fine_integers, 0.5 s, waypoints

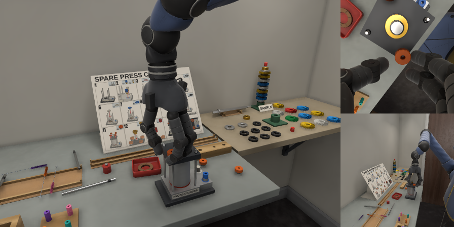R 488 143 958, -1 -1 -100, -89 -46 1, 29, tips 0 -25 177, 15 29 179, -15 24 178. Base. Camera 56 308 1234, 86 -35 -36, -39 -92 -2
48837,14348,95767,26762,-16271,-1,2904,0,-2458,17657,1517,2942,17897,-1517,2450,17804,0,0,0

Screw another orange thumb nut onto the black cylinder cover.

48858,12878,95886,26813,-16298,-45,2724,0,-2580,17632,1517,2416,17756,-1517,2456,17799,8,16,13
